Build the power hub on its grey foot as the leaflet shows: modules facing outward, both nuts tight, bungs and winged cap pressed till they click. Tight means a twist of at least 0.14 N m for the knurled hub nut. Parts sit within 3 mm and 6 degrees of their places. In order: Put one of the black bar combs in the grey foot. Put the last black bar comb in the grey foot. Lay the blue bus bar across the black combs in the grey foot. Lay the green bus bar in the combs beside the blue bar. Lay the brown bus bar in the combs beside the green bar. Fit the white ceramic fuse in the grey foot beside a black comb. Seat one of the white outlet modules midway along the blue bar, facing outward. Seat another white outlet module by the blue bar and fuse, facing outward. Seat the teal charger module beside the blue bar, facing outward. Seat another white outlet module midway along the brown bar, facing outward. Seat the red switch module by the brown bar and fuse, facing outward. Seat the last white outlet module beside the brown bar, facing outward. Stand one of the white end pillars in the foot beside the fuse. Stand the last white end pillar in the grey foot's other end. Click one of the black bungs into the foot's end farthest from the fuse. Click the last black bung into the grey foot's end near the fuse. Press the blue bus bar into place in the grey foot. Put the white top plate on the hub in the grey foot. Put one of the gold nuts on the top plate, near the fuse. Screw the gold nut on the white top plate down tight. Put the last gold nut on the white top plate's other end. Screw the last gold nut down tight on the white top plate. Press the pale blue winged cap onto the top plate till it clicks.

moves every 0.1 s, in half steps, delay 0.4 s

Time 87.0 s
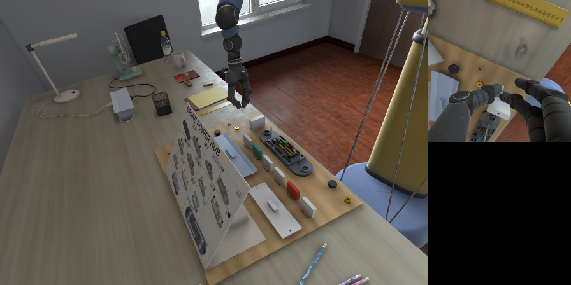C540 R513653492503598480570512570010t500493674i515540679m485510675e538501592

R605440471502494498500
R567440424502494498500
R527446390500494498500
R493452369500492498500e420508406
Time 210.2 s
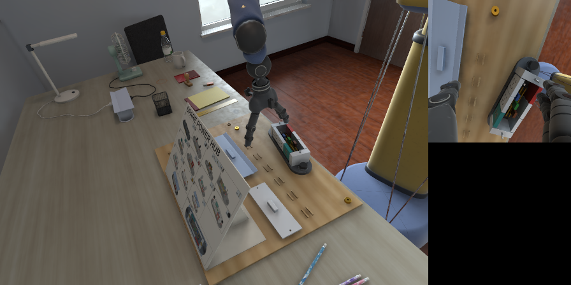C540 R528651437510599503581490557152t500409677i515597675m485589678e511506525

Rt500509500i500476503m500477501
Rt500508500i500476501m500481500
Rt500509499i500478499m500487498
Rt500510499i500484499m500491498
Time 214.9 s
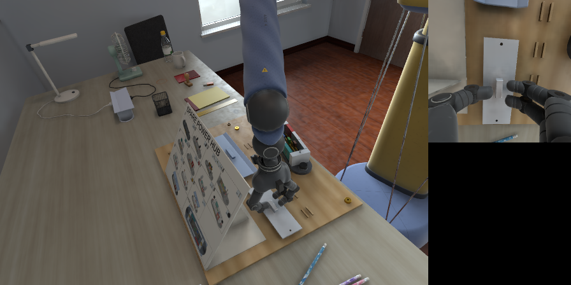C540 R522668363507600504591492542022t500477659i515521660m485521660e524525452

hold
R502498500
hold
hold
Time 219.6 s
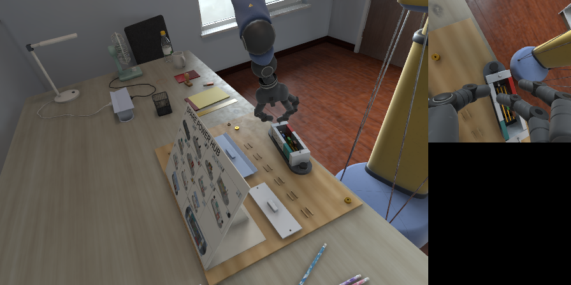C540 R540646446524594524597479486029t500472665i515544671m485503666e510503515

Rt500499501i500503502m500502503
Ri500503501
Rt500499502i500503502m500502503
Rt500498503i500503501m500502502
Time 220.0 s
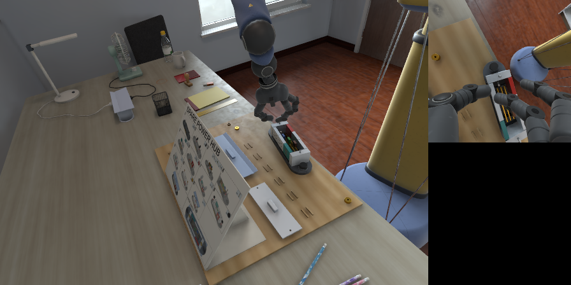C540 R540646446524594524597479486031t500472664i515552673m485501668e510503515

Rt500496505i500503501m500503503
Rt500496505i500504501m500503503
Rt500496504
Rt500495503i500503501m500503502
Rt500494503i500503501m500503502
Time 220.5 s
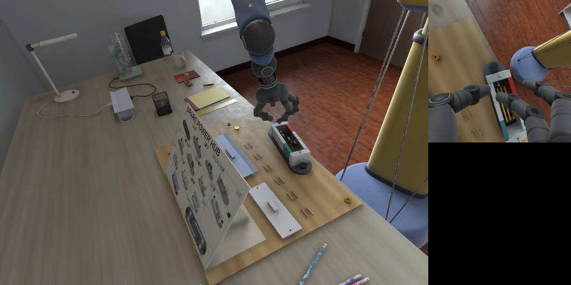C540 R540646446524594524597479486037t500470668i515556675m485503672e510503515

Rt500494503i500503501m500503502
Rt500495503i500504501m500502502
Ri500504501m500502502
Ri500504501
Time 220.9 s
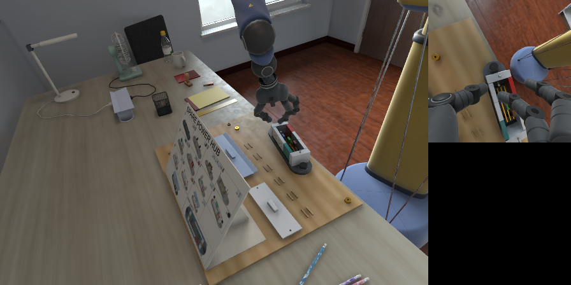C540 R540646446524594524597479486048t500463674i515560676m485507675e510503515

Ri500504501
Ri500504501
Ri500504500
Ri500502500
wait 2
R504516499
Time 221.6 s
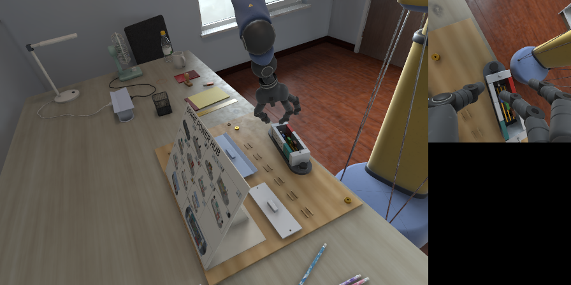C540 R540646446524594524597479486060t500458677i515570678m485510678e510503515

R504536499
R504548499502500502500
R504546499
R506536499
R502524502
R500514502
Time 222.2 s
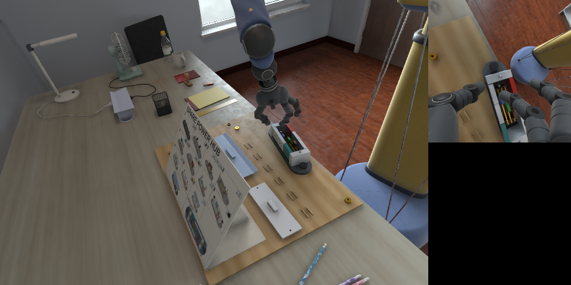C540 R540651446524594524597479486060t500458677i515570678m485510678e510507512

R500508502
R499504504
R499498506
R499498508
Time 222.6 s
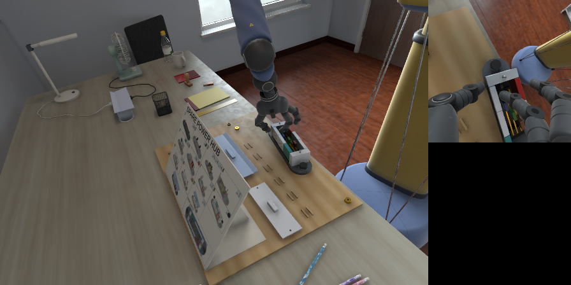C540 R540658446523594525597480486060t500458677i515570678m485510678e510511510

R501498508m500501501
hold
hold
Rm500499500
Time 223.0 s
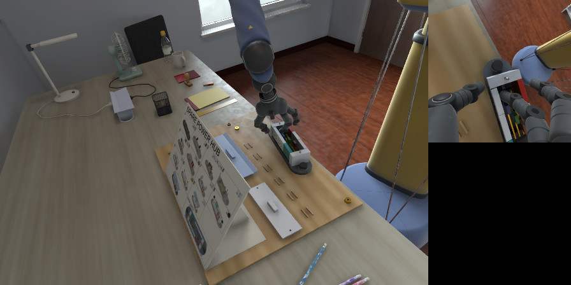C540 R540659447523594525597480486060t500458677i515570678m485510678e511512512

hold
hold
R502490498
R503480493e497490496
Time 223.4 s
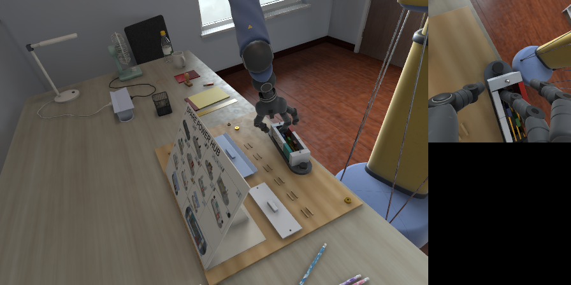C540 R540659448523594525597480486060t500458677i515570678m485511679e511512512

R503464493e496478501
R505452495e495472509
R504446497e496470515
R504448497e498474511
R502464498
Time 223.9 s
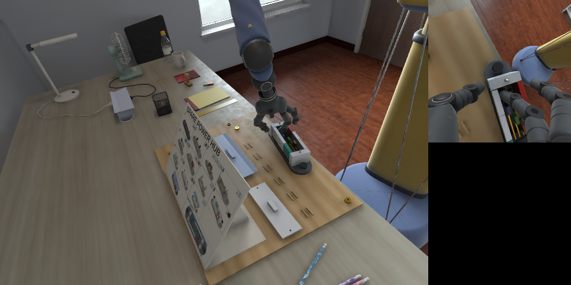C540 R540657447523594524597480486060t500458677i515570678m485510679e510509512

hold
hold
R502498500500500500500
hold
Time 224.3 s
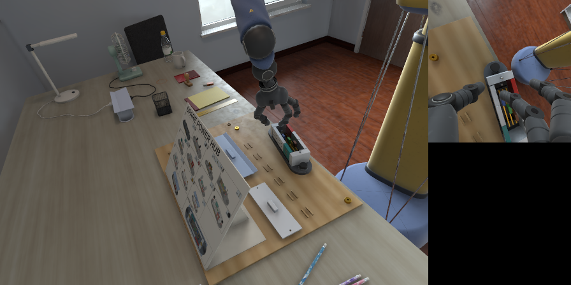C540 R540646447523594524597480486060t500458677i515570678m485510679e509503514

R504496499
hold
hold
hold
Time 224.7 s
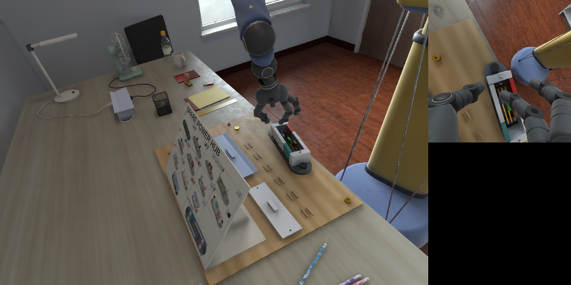C540 R540646447523594524597480486060t500458677i515570678m485510679e509503514

R502486500t500500491i500491500m500527490
R501474496t500505485i500488500m500524481
R498470476498496500500t500506484i500488500m500519484
R493476455496492503500t500508490i500488500m500503491
R490488437496490503500i500488500m500492498
R489500431494490503500i500488497m500494500
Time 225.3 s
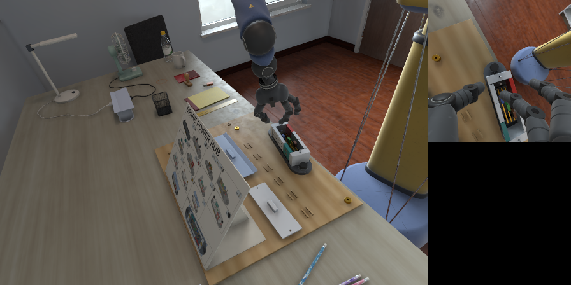C540 R540645446523594524597480486062t500459672i515566678m485522673e509502515

R489506431495488505500i500488491m500495500
R487508431493486505500t500502500i500487484m500495500e502504439
R489508433492486503500t500503500i500488486e503500443
R489508433492488503500t500503500i500490492
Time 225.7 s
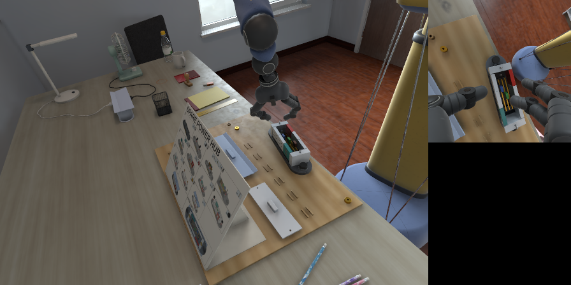C540 R538641437521595523598481491048t500468659i515550678m485527660e509502506

R489508433493488505500t500503500i500490497m500499500
R489508431493488505500t500506500i500494499
R489510433492488503500t500504501i500494500
R489510431492488503500i500495500
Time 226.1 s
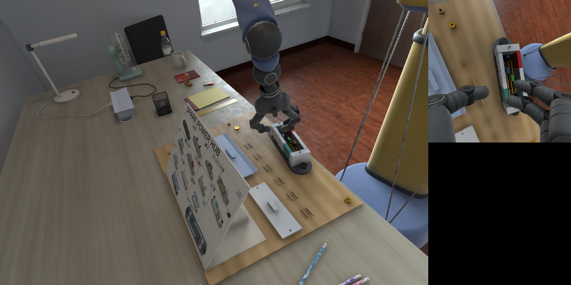C540 R534644422517596521598483502034t500471658i515533662m485522660e510502494

R489508431492486503500t500499499i500499499m500499499
R489508431492486503500t500504497i500496498m500496498
R489508433492488503500t500501499i500498499m500499499
R489510433492488503500t500504499i500496499m500497499e514506447
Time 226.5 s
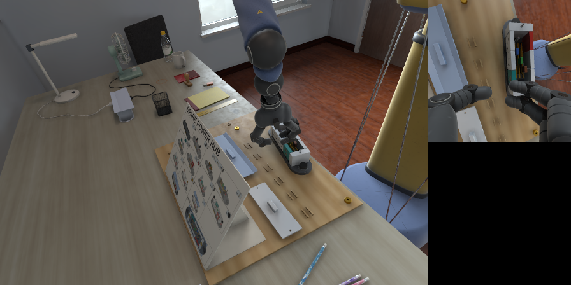C540 R531646408513598518598485511025t500476659i515525660m485521660e511504483

R487510435492488503500t500500501i500500501m500502501
R487508433492486503500t500499501
R489510433492486503500
R489510433490488502500t500499501
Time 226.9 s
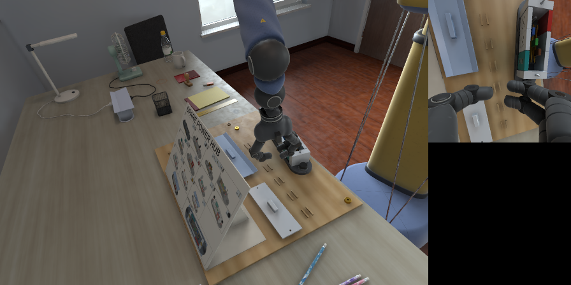C540 R528649394510598514597487521020t500477657i515521659m485519659e514505472

R489514433490488502500
R488516437492488501500
R490526441492488503500
R491534447492490503500
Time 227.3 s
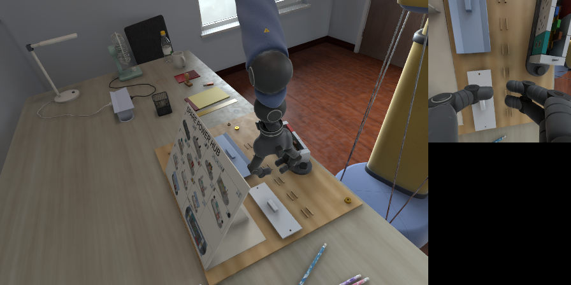C540 R525652379508599510595489531021t500477658i515521660m485521660e517507461

R496544464494492501500
R499544482
R502530498
R502510500498500502500
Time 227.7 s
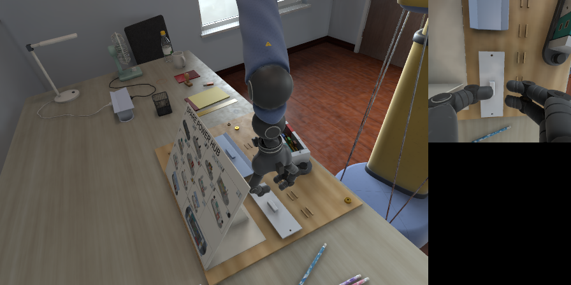C540 R522657366507600506592491539022t500477659i515521660m485521660e521512452

hold
hold
hold
hold
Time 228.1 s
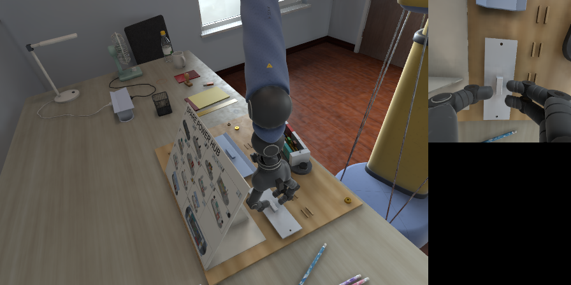C540 R521665363507600504590492542022t500477659i515521660m485521660e523516450

hold
R505510503
R507522503e510516484
R507528503
R504522499
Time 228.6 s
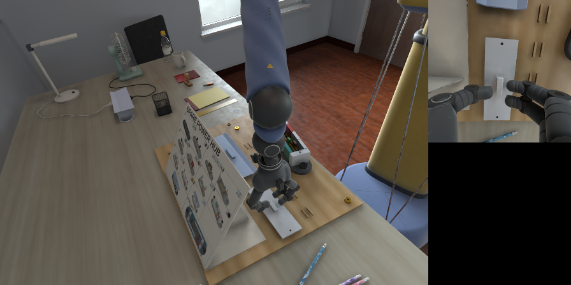C540 R521664363506600504591493542022t500477659i515521660m485521660e523516450

R502514502
hold
hold
hold
